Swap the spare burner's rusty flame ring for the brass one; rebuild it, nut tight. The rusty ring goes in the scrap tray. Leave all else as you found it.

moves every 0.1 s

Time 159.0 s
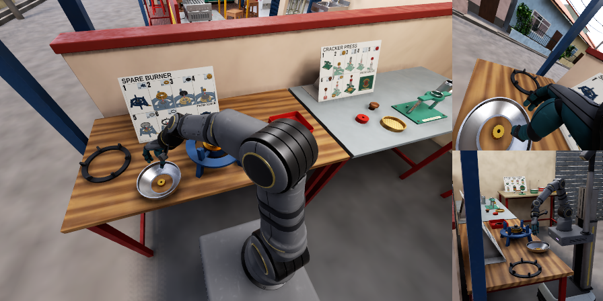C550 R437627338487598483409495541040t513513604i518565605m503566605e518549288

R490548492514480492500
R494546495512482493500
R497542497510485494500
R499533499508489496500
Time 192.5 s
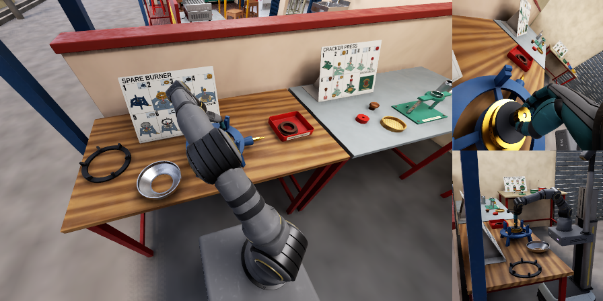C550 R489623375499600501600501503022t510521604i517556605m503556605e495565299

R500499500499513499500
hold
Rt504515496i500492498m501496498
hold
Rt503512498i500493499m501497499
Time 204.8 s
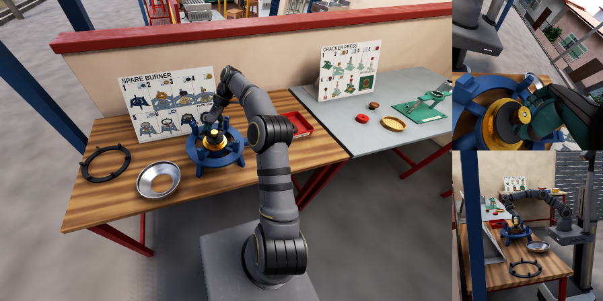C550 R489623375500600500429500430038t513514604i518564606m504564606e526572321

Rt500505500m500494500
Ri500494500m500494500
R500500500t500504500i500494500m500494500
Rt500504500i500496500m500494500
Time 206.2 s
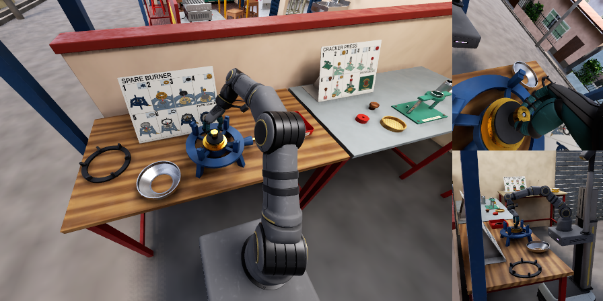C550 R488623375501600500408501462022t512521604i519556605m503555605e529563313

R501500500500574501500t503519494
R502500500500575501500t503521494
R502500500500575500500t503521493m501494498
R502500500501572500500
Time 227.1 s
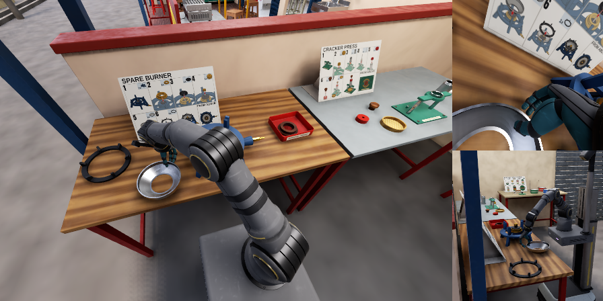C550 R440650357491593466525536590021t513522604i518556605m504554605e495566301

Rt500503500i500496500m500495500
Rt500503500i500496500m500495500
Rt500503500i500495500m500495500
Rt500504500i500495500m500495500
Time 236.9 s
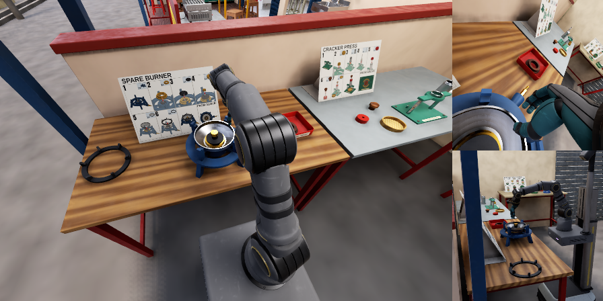C550 R510616381475597496593525527028t513519604i518559605m503559605e516553297

hold
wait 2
Rt500500501i500502501
Rt500494502i499508502m500493496
Rt499484502i497518502m501482483
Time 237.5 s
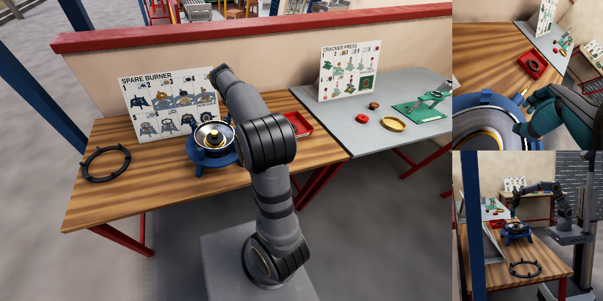C550 R509616381475597496593525527032t513515605i517564607m503555603e516553297

Rt500476500i496524499m501480469
Rt500477497i496521496m501486465
Rm501495476
Rm500498491
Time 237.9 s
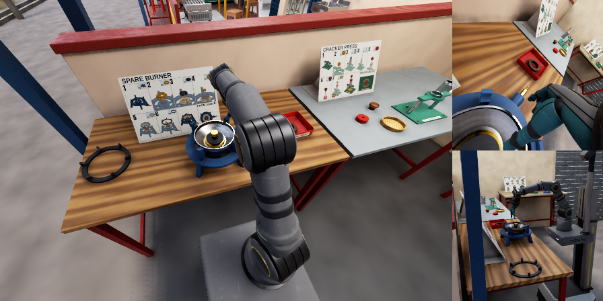C550 R509616381475597496593525527058t513491604i513585605m505537565e516553297

Rm501499495
hold
R501499500
R501492500m500500499
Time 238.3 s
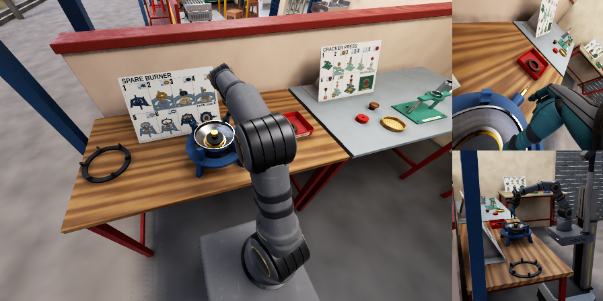C550 R509615381475597496593525527059t512490603i513586605m505536562e516553297

R501483500
R501478500
R501478500
R500484500
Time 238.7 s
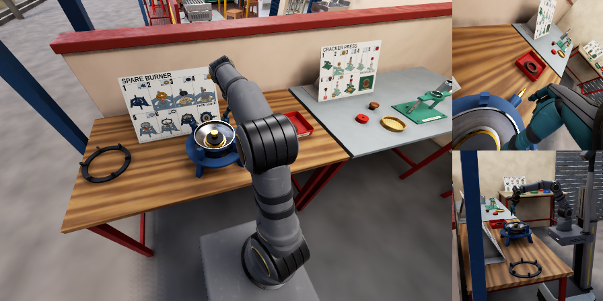C550 R510609381475597496593525527059t512490603i513586605m505536562e517553296

hold
hold
hold
hold
R501500501
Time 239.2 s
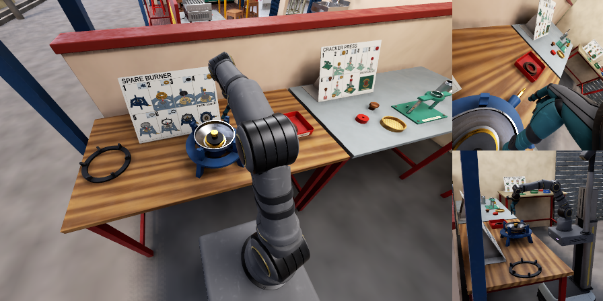C550 R509608381475597496593525527059t512490603i513586605m505536562e517553296

B501502500
B503508500
B508518500
B513529499
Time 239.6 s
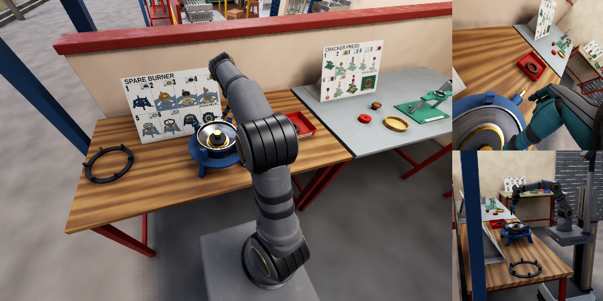C550 R509608381475597496593526527059t512490603i513586605m505536562e517553297

B517540499
B520548499
B523555499
B525559498
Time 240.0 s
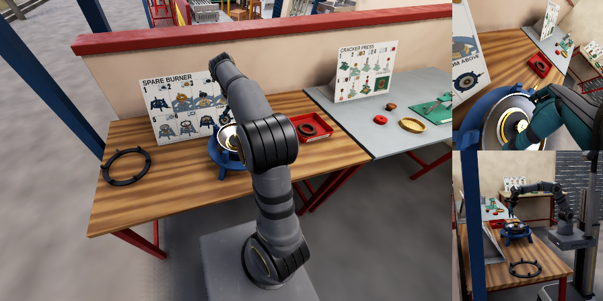C550 R509608381475597496593525527059t512490603i513586605m505536562e520553296

B526561498
B526562499
B526560499
B524556498
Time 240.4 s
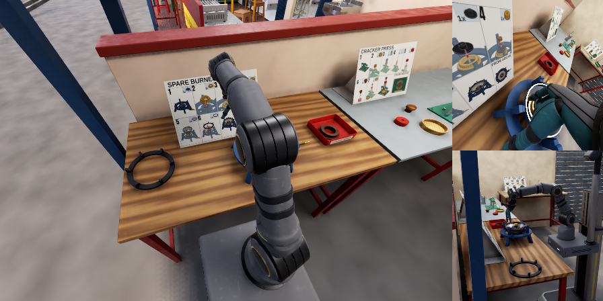C550 R510608381475597496593525527059t512490603i513587605m505536562e520553296

B521550498
B518542499
B514533500
B509522500
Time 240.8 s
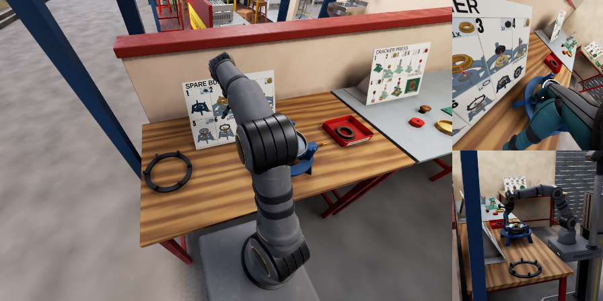C550 R510608381475597496593525527060t512490603i513587605m505536562e519553296

B505511500
hold
hold
hold
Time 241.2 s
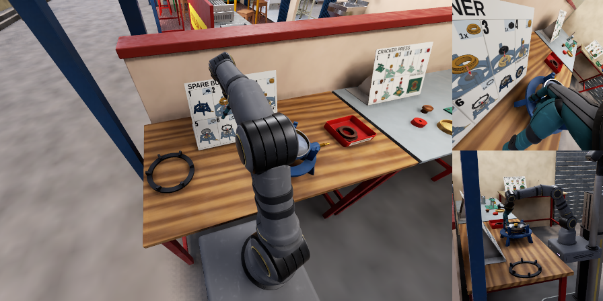C550 R510608381475597496593525527060t512490603i513587604m505536562e516553297

hold
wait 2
R500498500500499500500t500502501i500499500
R497490499501496500500t500511502i499494501
R491482497501492499500t500517502i499489501
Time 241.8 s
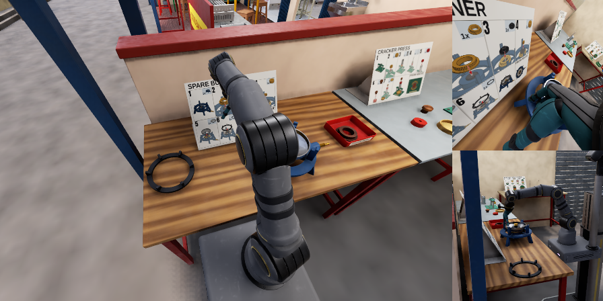C550 R509607381475597496592525528055t512492604i513583606m505536562e517553296

R476480491502487498500t500514501i500490500
R460484485502483498500t500509500
R445490478503480498500t500508499i500494499
R435495474503478498500t500510499i500491499
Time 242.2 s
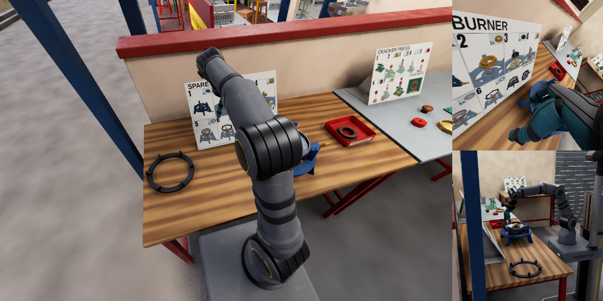C550 R499602377478597494587523543034t512508605i513573606m505536562e516551292

R430498472504477497500t500510500i500490500
R427499471503476497500t500510500i500488500
R426499471503476497500t501511498i501487498m500500499
R427499471503476498500t500499500i500499500m500501500
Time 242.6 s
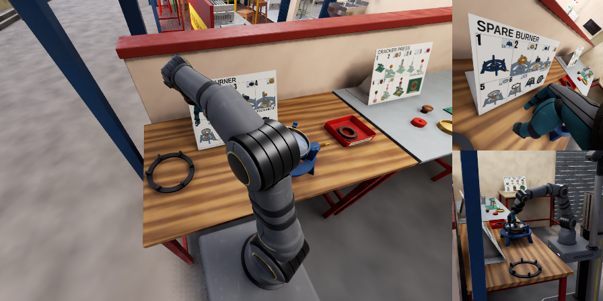C550 R477602368483598493574518564015t513520604i513559605m505536562e513550288

R427500471503477498500t500501500i500499500m500500501
R427500470503477498500t501514496i502485496m500500499
R426501470504476498500t500501500i500499500m500499500
R427501470504476498500t501509498i501492498m500500499
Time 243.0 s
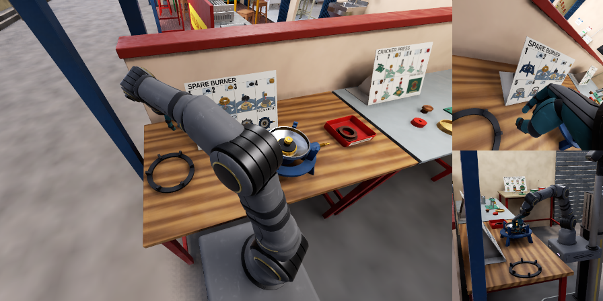C550 R455602359487599493556513581003t513528602i514550603m505536562e507552288

R429505471504475498500t499493502i498508502m500500501
R432511473504475497500i499505501
R438521475504474497500
R446531478504473497500
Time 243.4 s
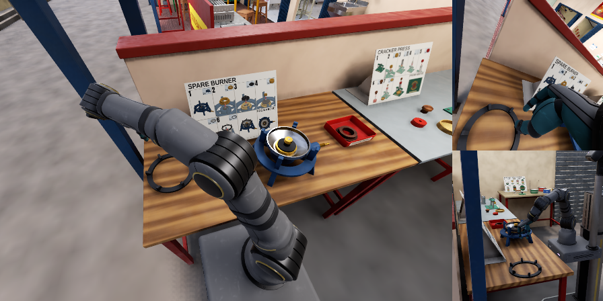C550 R433605351492600494533508594012t513522604i513556605m505536562e498557288

R456543482503473498500t500499500
R467552487503473498500
R478562491503474498500
R487566494504476498500
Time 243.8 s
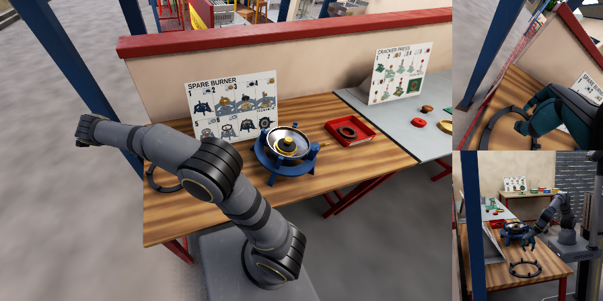C550 R421619346497600496505504600013t512521604i513557605m505536563e494559288

R494564497503479498500
R498557498503482499500
R500545499502486499500
R501533500501490499500
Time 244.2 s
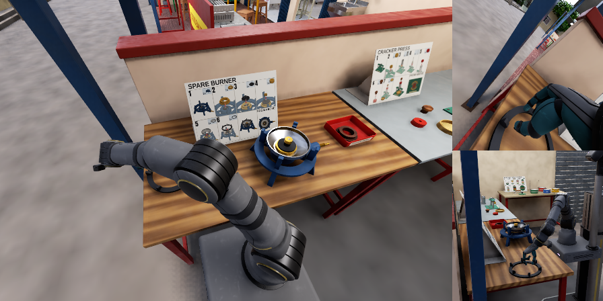C550 R419638345500600499485500599013t512521604i513557605m505536563e492561288

R501519500500494500500
hold
R502503501
hold
